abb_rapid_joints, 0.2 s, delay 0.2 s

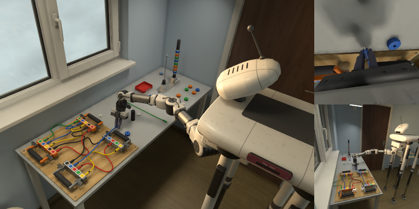R joints 37 85 -100 50 -65 80 87, 881 -63 35, -8 36 -93, -98 -21 0, 12. Torso joints 581. Base. Camera 7 824 1155, 43 -68 -60, -81 -59 7
MoveAbsJ [37.3,85.2,-99.6,50.0,-65.2,80.4,86.7], vmax, fine, tool0;
g_MoveTo 12.3;
Set_torso [580.8];
Set_base [0.0,0.0,0.0];

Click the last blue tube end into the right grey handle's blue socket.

MoveAbsJ [39.0,89.6,-102.0,58.6,-68.4,77.2,98.0], vmax, fine, tool0;
g_MoveTo 0.3;
Set_base [0.0,0.1,0.0];
